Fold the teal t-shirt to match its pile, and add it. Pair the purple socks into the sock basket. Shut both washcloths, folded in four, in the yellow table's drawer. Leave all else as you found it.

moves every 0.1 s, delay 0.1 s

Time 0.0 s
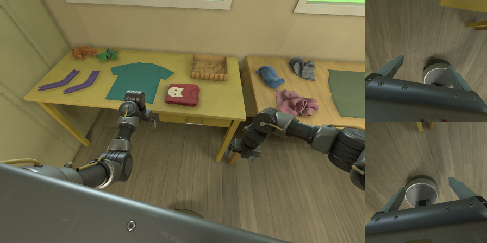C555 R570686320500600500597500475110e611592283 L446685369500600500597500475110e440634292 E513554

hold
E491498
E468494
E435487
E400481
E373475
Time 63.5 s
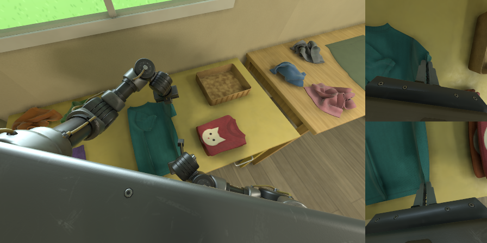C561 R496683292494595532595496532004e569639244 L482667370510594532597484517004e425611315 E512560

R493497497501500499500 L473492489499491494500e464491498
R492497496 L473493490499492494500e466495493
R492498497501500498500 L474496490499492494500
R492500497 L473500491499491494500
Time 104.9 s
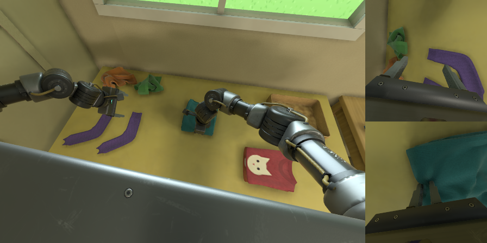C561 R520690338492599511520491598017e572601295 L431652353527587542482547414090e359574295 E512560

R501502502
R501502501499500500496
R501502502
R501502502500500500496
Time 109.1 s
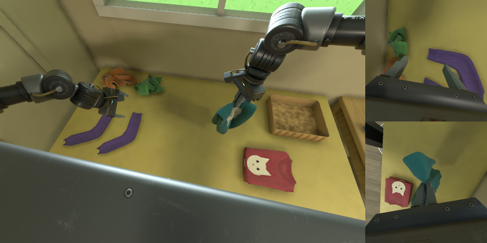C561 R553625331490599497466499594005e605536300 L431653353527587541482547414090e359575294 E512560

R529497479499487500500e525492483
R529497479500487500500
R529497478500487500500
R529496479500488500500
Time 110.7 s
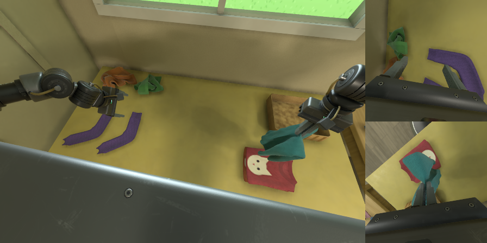C561 R600621297494599491415499552005e642530264 L431652353527587541482547414090e359573295 E512560

R530500480500490500500
R530500480499490500500
R531501480499489500500
R530501481500489500500e511503472
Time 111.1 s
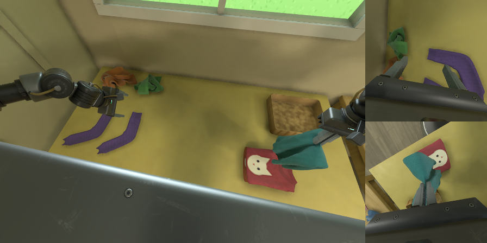C561 R612621289496599490408500539005e649532252 L431652353527587541482547414090e359574295 E512560

R530502480500489500500e511503470
R529502481500489499500
R524501484500491499500
R518501489500493499500
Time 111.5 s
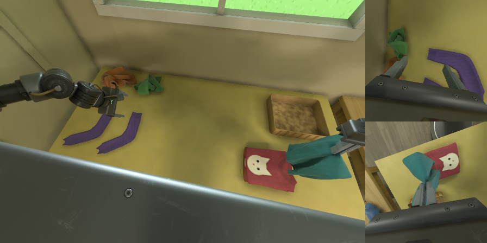C561 R624622281497599490403500524005e653534240 L431652353527587541482547414090e359574295 E512560

R509500495500496500500
R503500498
hold
hold
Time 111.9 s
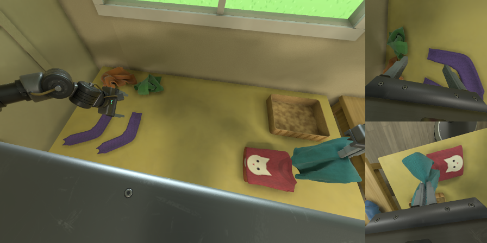C561 R627623279498599490402500520005e655535235 L431652353527587541482547414090e359574295 E512560

hold
hold
hold
hold
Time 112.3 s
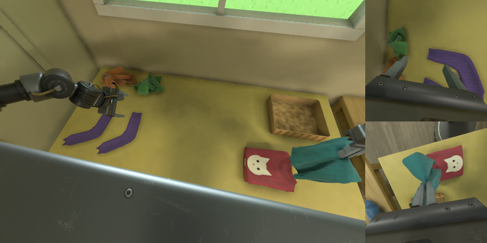C561 R627623279498599490402500520005e655535236 L431652353527587541482547414090e359574295 E512560

hold
hold
hold
hold
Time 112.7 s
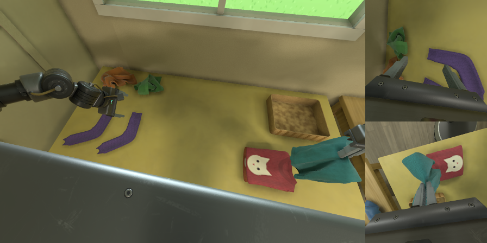C561 R627623279498599490402500520005e655535235 L431652353527587541482547414090e359574295 E512560

hold
hold
hold
hold
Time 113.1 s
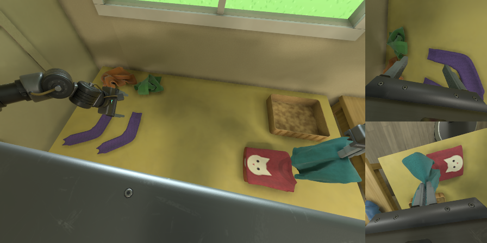C561 R627623279498599490402500520005e655535235 L431652353527587541482547414090e359574295 E512560

hold
hold
hold
hold
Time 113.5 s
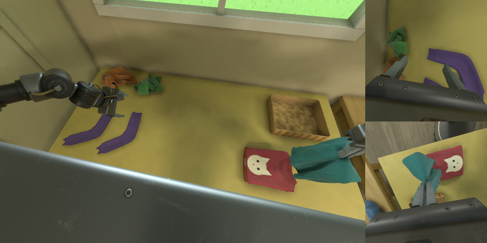C561 R627623279498599490402500520005e655535235 L431652353527587541482547414090e359574295 E512560

hold
hold
hold
E495500
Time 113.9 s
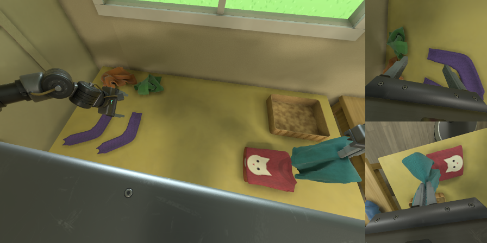C561 R627623279498599490402500520005e655535235 L431652353527587541482547414090e359574295 E512560

E476500
E444500
E410500
E387500
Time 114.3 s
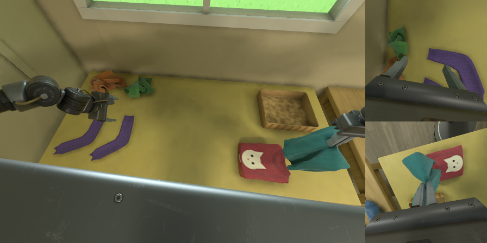C561 R620623294499599489400500508005e652535254 L416652344522587544492547412090e352574278 E505560

E383500
E401500
E434500
hold
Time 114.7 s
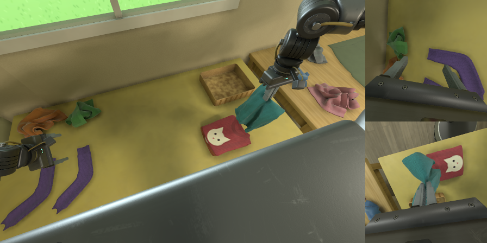C561 R578623341504599490407500464005e624535319 L373652296500587549532547417090e344574208 E479560

hold
hold
hold
hold
hold
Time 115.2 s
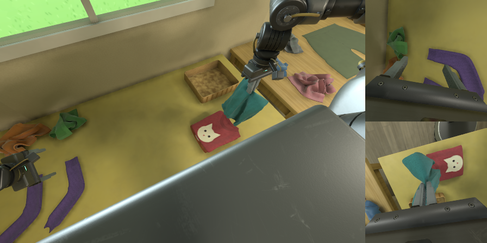C561 R568623347505599490410500456005e617535329 L368652286496587549538547420090e346574196 E474560

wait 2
R502503501
R505508503501500499500
R506515503502500497500
R505519502502500496500
R500520500503500494500
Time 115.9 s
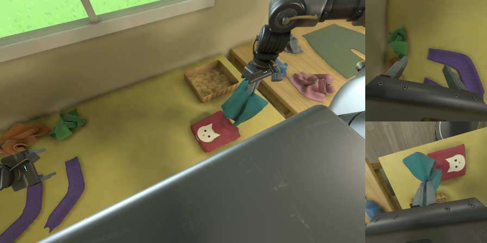C561 R570626348506599492410502457005e616537329 L368652286496587549538547420090e346574196 E474560

R494517497504500493500
R488513494504499493500
R484510492503499493500
R483509491503500494500e465496520
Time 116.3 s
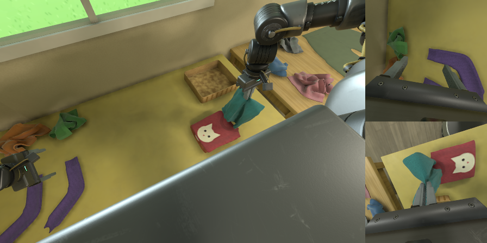C561 R568633346515599496411512457005e609538335 L368652286496587549538547420090e346574196 E474560

R483509491503500494500e466498519
R483508492503500494500
R483509491503500493500
R484509492504500493500e456501517
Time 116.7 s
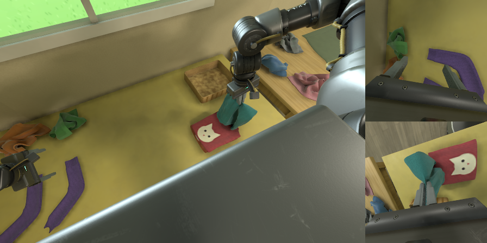C561 R561636343524597500412522457005e595538343 L368652286496587549538547420090e346574196 E474560

R484510492503500494500e453497515
R484510492503500494500
R484510492503500494500
R484511491503500493500
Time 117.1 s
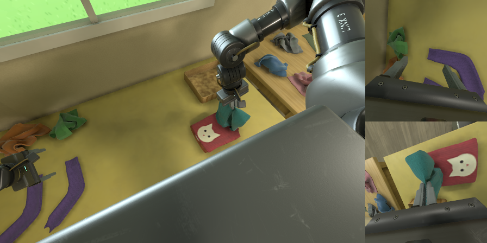C561 R555641340533594504415531459005e578538349 L368652286496587549538547420090e346574196 E474560

R485511492503500494500e453506506
R485512492503500494500e448504503
R485513493503500494500e451507501
R485513493503500494500
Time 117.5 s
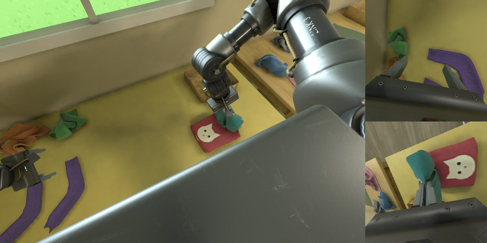C561 R548645337541591508418541460005e558541352 L368652286496587549538547420090e346574196 E474560

R487514493503500495500
R487514493503500495500
R488515493502500495500e463515494
R489512494502500495500e465509493
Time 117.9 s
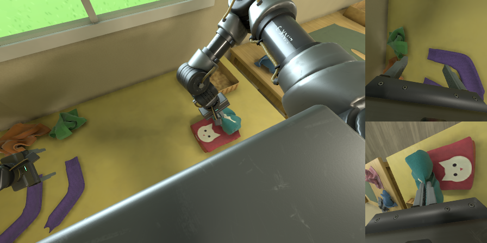C561 R543651334548587512421548462005e542548352 L368652286496587549538547420090e346574196 E474560

R492508497e474504494
R496504498
hold
hold
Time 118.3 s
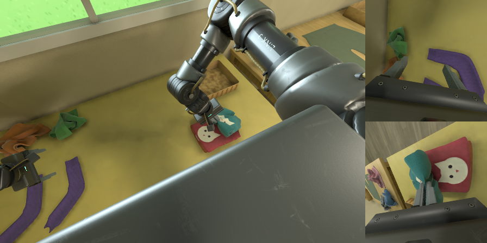C561 R539655333552585513423553463005e532550350 L368652286496587549538547420090e346574196 E474560

hold
R500500500
R499500500501500499500
hold
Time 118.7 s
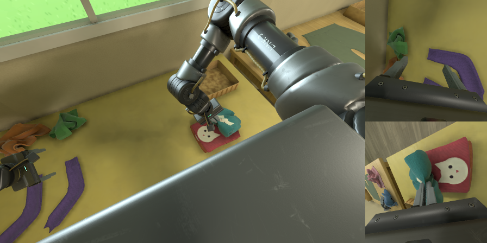C561 R539655333551585513423552463005e532550350 L368652286496587549538547420090e345574196 E474560

hold
hold
hold
hold
